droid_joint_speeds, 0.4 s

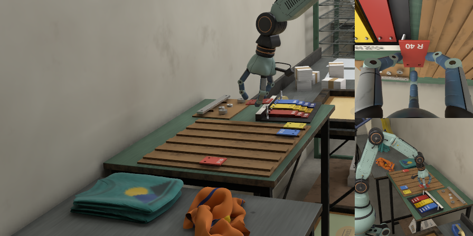R joints 11 4 111 7 39 -79, 458 -79 84, 25 -1 -97, 42 90 10, 51, tips 0 -35 146, 31 18 147, -25 15 145. Torso joints 130. Base. Camera -177 1688 559, 45 -85 -27, -89 -45 -7

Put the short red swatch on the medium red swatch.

[0.44, 0.02, 0.12, 0.24, -0.03, -0.65, 0.75, 0.000, 0.000, 0.000, 0.000, 0.000, 0.000, 0.000, 0.000, 0.000, 0.000, 0.000, 0.000, 0.000]
